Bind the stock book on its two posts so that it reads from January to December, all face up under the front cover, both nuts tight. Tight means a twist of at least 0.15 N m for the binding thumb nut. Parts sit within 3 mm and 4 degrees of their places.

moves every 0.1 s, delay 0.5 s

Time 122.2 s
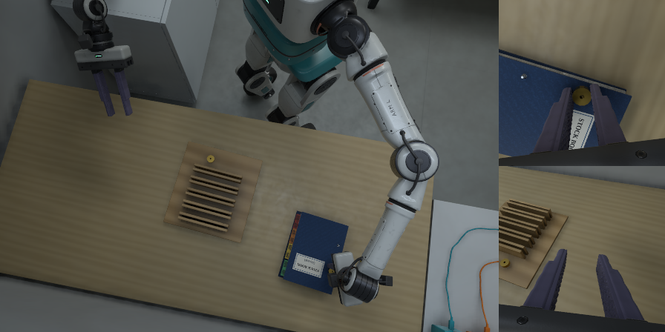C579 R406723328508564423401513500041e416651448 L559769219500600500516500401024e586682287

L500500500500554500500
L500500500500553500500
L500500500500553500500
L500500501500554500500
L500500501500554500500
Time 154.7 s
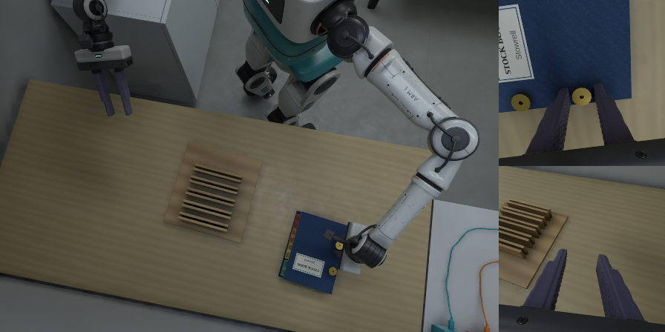C579 R406723328508564423401513500041e416651448 L565769239500600500517500599033e602671297

L500500500500447500500
L500500500500447500500
L500500500500447500500
L500500500500446500500
L500500500500446500500
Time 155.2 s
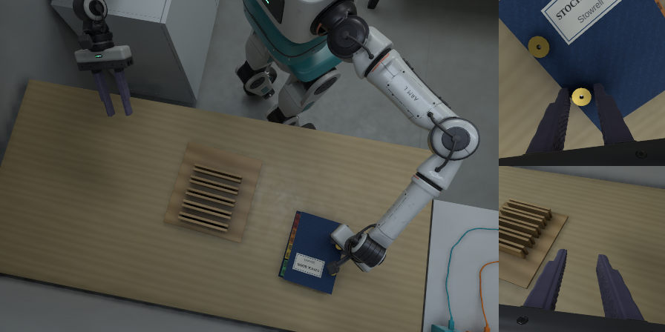C579 R406723328508564423401513500041e416652448 L565769239500600500425500567033e602671297

L500500500500447500500
L500500500500447500500e502503501
L500500500500446500500
L500500500500446500500
L501500500500447500500
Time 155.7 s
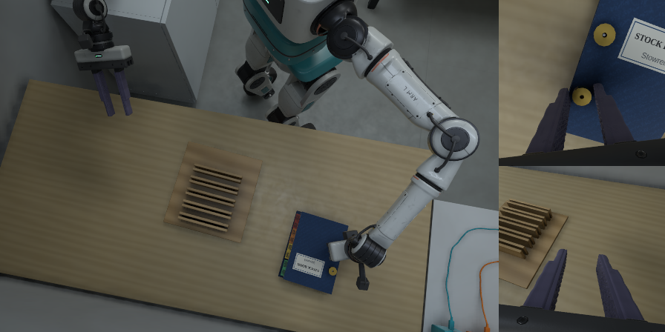C579 R406723328508564423401513500041e416651448 L565769239500600500404500473033e602670296

L500500500500447500500
L500500500500447500500
L499500500500450500500
L500500500500469500500
L500500500500489500500
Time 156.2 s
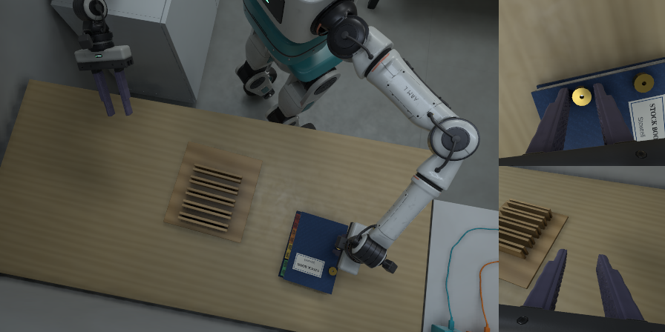C579 R406723328508564423401513500041e416651448 L565769239500600500472500404033e602671297

hold
L500500500500500500467
hold
hold
hold
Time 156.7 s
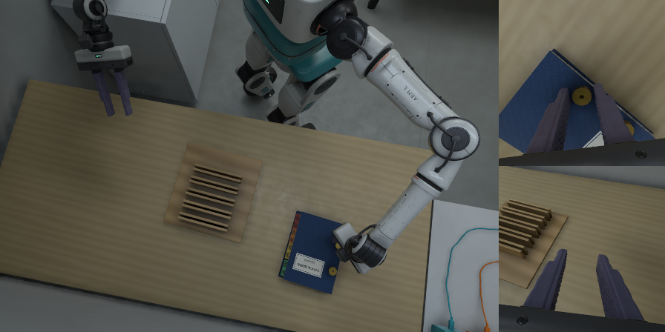C579 R406723328508564423401513500041e416651448 L565769239500600500555500417033e602670296

hold
hold
hold
hold
L500500500500523500500
